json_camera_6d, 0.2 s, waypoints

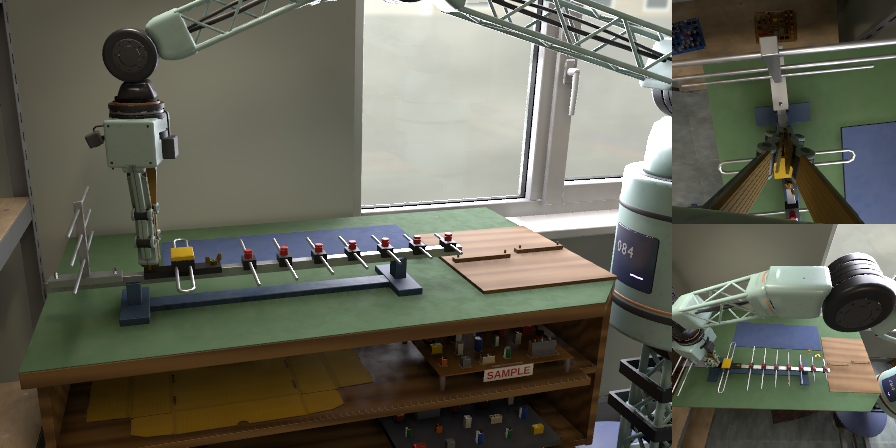R -332 49 1152, -1 96 30, -2 -30 96, 3. Base. Camera 1293, 0 -96 -29
{"arm": {"position": [-0.332, 0.049, 1.152], "rotation": [-1.000, 0.001, -0.025, -0.024, -0.295, 0.955], "gripper": 0.003}, "base": [0.000, 0.000, 0.000]}

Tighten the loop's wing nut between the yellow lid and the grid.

{"arm": {"position": [-0.331, 0.049, 1.151], "rotation": [-0.942, -0.104, 0.319, 0.336, -0.277, 0.900], "gripper": 0.000}, "base": [0.000, 0.000, 0.000]}
